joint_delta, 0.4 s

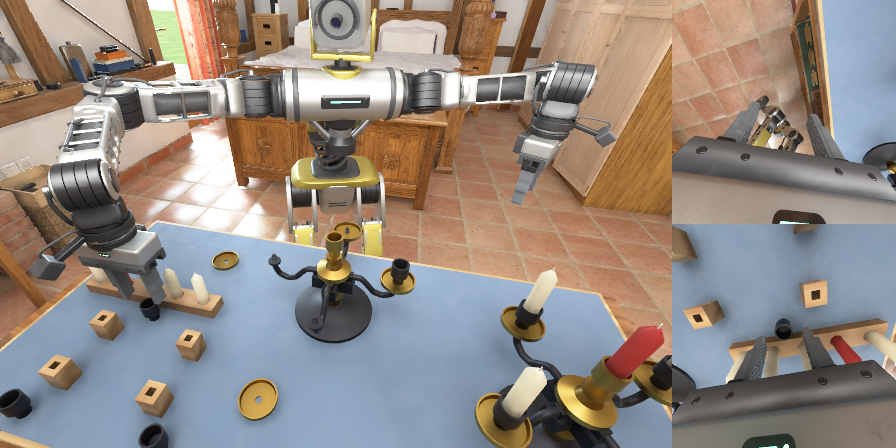R joints 101 60 -107 80 97 -85 36, 490 -397 78, -1 0 -100, -31 -95 0, 50. L joints 113 75 -98 114 -79 100 -100, 371 341 166, 0 0 -100, 66 -75 0, 67. Torso joints 350. Base. Camera 889 -120 488, -80 10 -59, 12 99 1

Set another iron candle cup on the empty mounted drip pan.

R476501497505487528500500 B500500500
